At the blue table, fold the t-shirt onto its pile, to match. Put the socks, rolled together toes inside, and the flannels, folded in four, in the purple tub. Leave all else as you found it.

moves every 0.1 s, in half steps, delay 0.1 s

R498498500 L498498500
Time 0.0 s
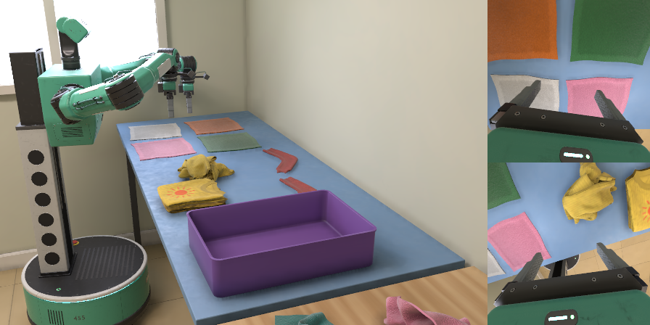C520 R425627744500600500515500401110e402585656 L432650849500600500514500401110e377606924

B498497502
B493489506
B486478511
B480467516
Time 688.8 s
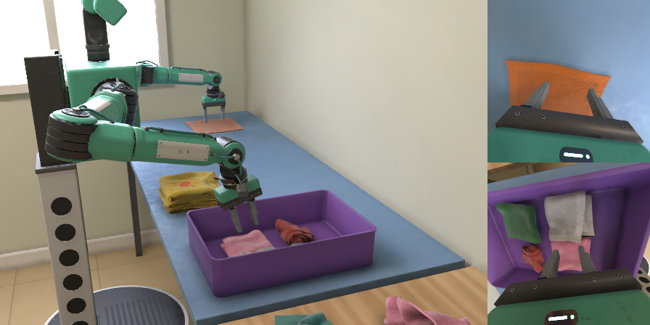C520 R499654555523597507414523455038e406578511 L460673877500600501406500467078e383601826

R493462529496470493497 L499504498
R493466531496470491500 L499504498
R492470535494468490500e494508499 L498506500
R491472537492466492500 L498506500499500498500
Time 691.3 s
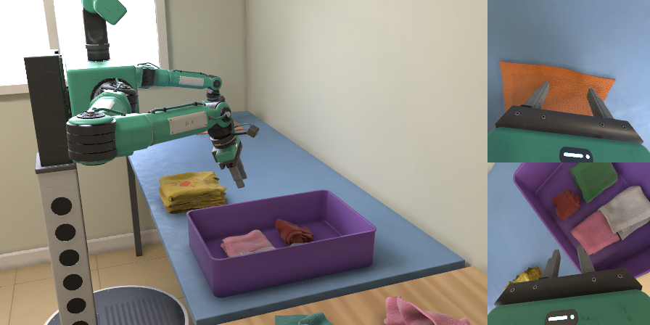C520 R497638590532594513490517402035e422581512 L460678877500600500406500467078e384603825

R505494538493478502500
R507494541491476504500
R510494544491474504500 L498500500
R512494546491472504500
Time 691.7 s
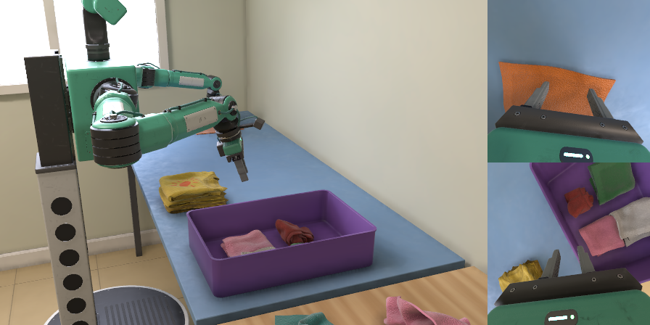C520 R498636599527596512507510401035e436584515 L460678877500600500406500467078e384604825

R509496549491472504500
R510496552491470504500 L498500500
R512496552491470504500
R514496555491468504500 L499500498
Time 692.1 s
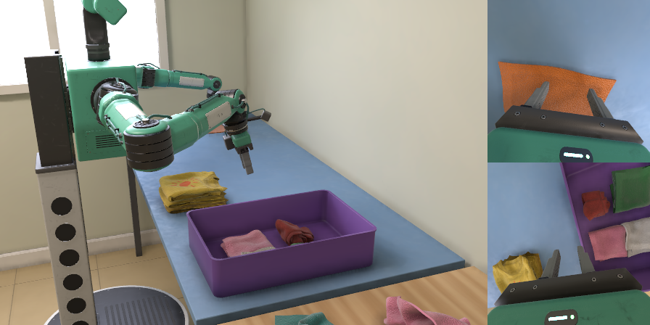C520 R501636610521597510529504404035e452588522 L460679877500600500406500467078e384604825

R514496555491468504500 L499500498
R515496557489466504500e583510557
R517498560489466504500 L498500500
R516498561489466504500
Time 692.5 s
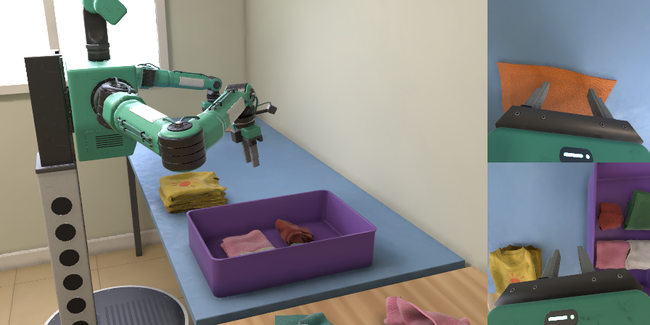C520 R505635622516598507552498415035e470591533 L460679877500600500406500467078e384604825

R517500560493466504500 L499502498
R519500558495464505500
R519502558495464505500 L499500498
R521504558495464503500
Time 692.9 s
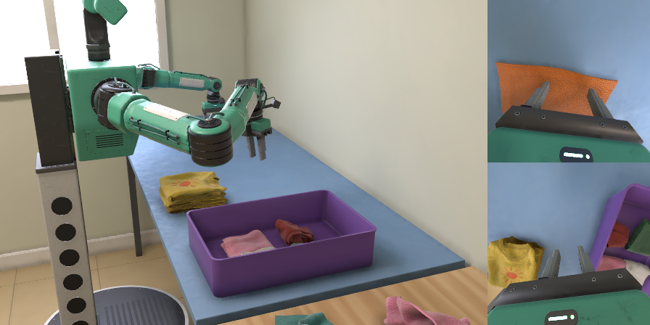C520 R510636636510599504573495432035e483593546 L460680877500600500406500467078e384604825

R521506558497464503500 L499500498
R521508558497464503500e542502557 L499500498
R523508557497464503500
R523508557497464503500 L499498498
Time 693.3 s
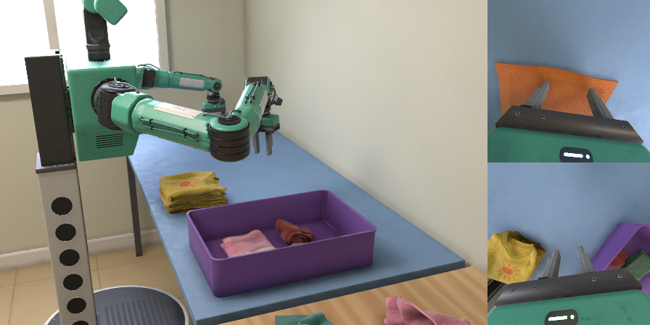C520 R515637649506600504589496454035e492594559 L460681877500600500406500467078e384605825

R521512557497466503500 L499500498
R521512557497466503500
R522512555497468503500 L499500498
R520512554498470501500
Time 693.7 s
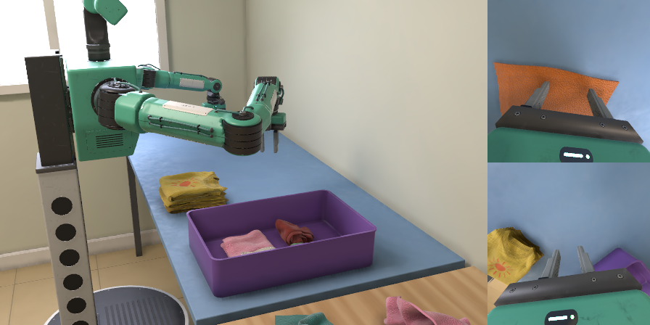C520 R520640662502600502598499479035e499596573 L460681877500600500406500467078e384605825

R518514552498470501500 L499498498
R517514551498470501500 L499498498
R517518551500472502500
R515522549500474500500 L499500498
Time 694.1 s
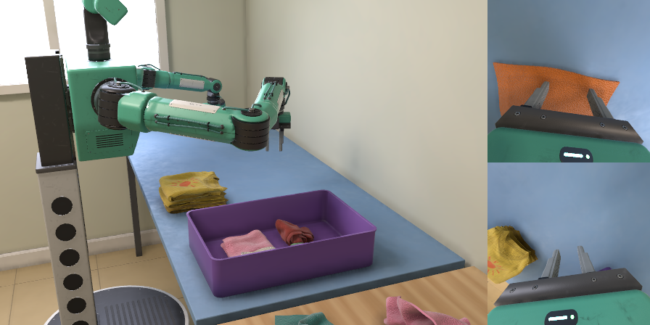C520 R524643674500600500600500502035e503597586 L460682877500600500406500467078e384605825

R514526546500476498500
R512528546502478499500
R510528544502478500500e507510549 L499498498
R509528539500480500500e505508547
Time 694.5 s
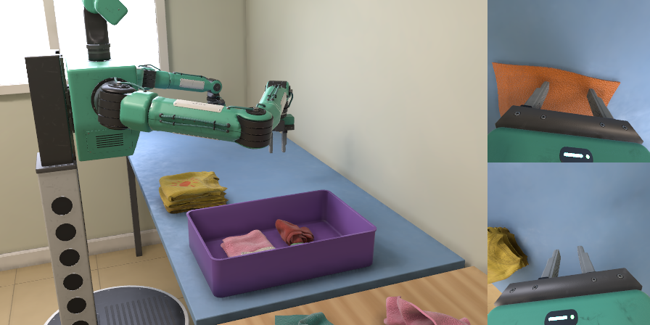C520 R528650685499600500598501520035e505600597 L460682877500600500406500467078e385605825

R510526537500482498500e504508544
R507524530500484498500 L499498496
R504512517
hold
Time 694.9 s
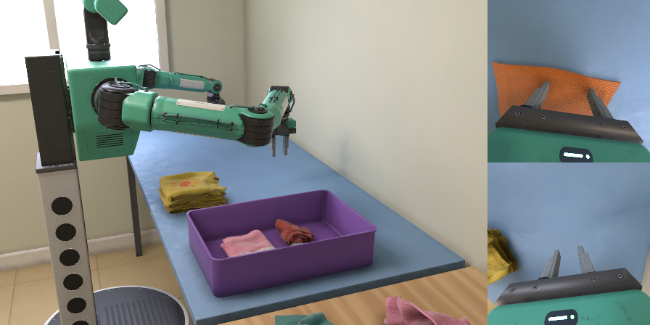C520 R530655693500600499595500533035e506601604 L460683877500600500406500467078e385605825

hold
R499498496
hold
hold
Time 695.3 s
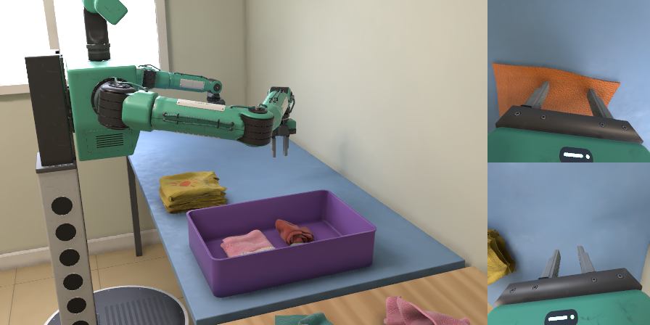C520 R530655693500600500595500533035e506601604 L460683877500600500406500467078e385605825

hold
R499498496
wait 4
L499498498
L499500498
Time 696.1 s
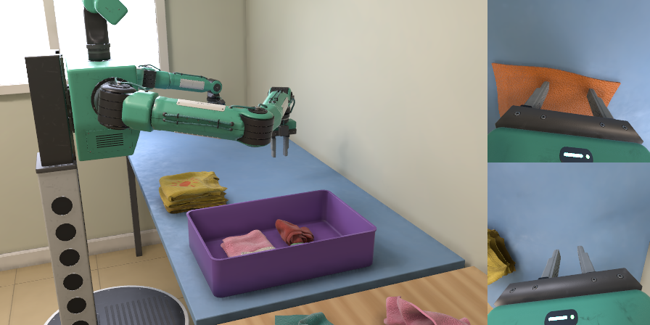C520 R530655693500600500595500532035e505601603 L460683877500600500406500467078e385605825

L499502498
hold
L499500498
L499500498
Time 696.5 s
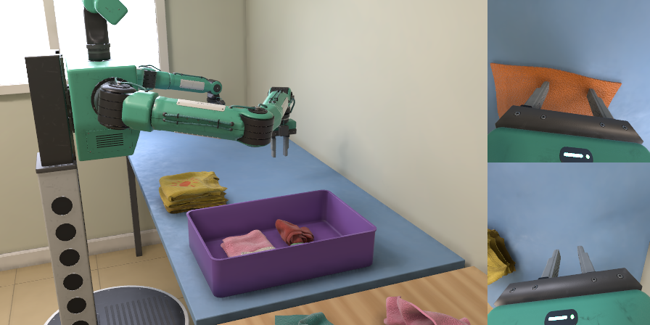C520 R530655693500600500595500532035e505601603 L460683877500600500406500467078e385606825

L499500496
L499500496
L499500498
L500500492
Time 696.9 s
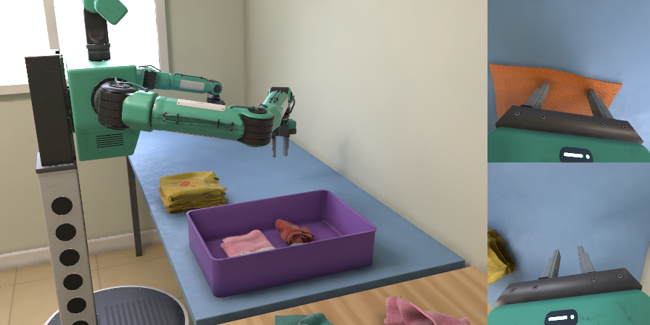C520 R530655693500600500595500532035e505601603 L460684877500600500406500467078e385606824

L501500480
L503502470
L504500466
R499498498 L505500464
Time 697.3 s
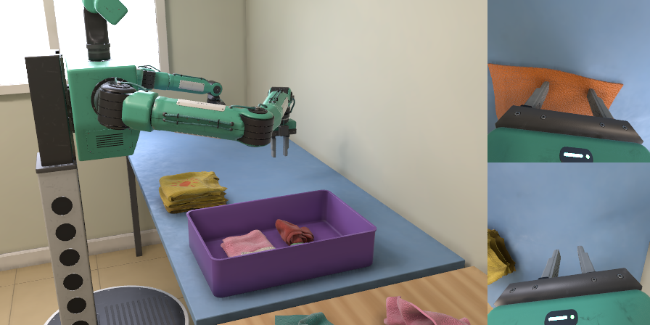C520 R530655693500600500595500532035e506601603 L461685873500600500406500467078e382606825

L503500462
L504500458
L504500456
L507500454
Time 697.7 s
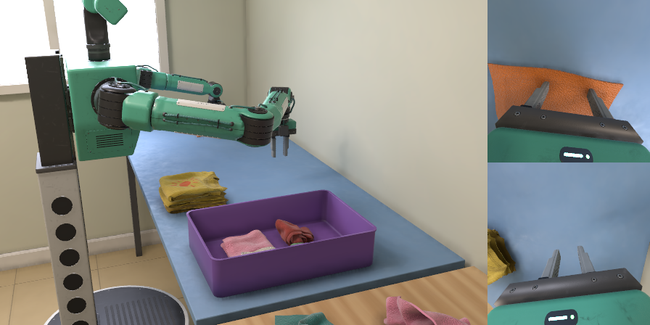C520 R530655693500600500595500532035e506601603 L462685865500600500406500467078e379605826

L507500452
L506500450
L506502448
L507500446
